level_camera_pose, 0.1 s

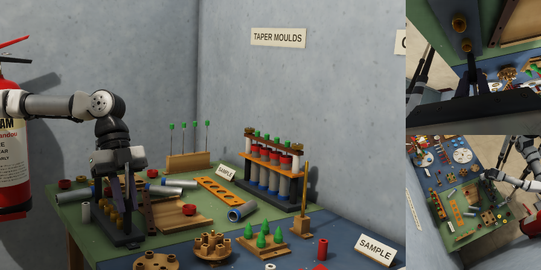R -146 357 864, 27 85 -45, 86 0 50, 17. Base. Camera 1237, 1 23 97, 100 -3 0
R464589466527585455586500550017 B500500500

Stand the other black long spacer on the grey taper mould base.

R464591466527585455586500550008
